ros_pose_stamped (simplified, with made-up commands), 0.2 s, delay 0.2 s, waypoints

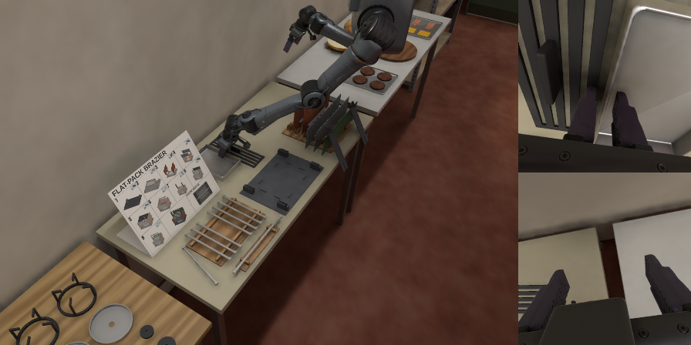R 336 -417 230, 34 -20 -92, -50 -87 0, 94. L 630 211 13, 29 -17 -94, 50 87 -1, 22. Base. Camera 361 1755 1389, 5 -72 -69, -100 -7 0
right_pose: {position: {x: 0.3361, y: -0.4170, z: 0.2300}, orientation: {x: 0.946, y: -0.254, z: 0.194, w: 0.052}}
right_gripper: {position: 0.0940}
left_pose: {position: {x: 0.6302, y: 0.2112, z: 0.0132}, orientation: {x: 0.255, y: 0.952, z: -0.047, w: 0.164}}
left_gripper: {position: 0.0221}
base: {forward: 0.0000, left: 0.0000, turn_left: 0.000}

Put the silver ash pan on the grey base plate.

right_pose: {position: {x: 0.3364, y: -0.4174, z: 0.2298}, orientation: {x: 0.946, y: -0.253, z: 0.194, w: 0.052}}
left_pose: {position: {x: 0.6304, y: 0.2110, z: 0.0131}, orientation: {x: 0.256, y: 0.951, z: -0.042, w: 0.166}}
left_gripper: {position: 0.0001}
base: {forward: -0.0001, left: 0.0001, turn_left: 0.000}
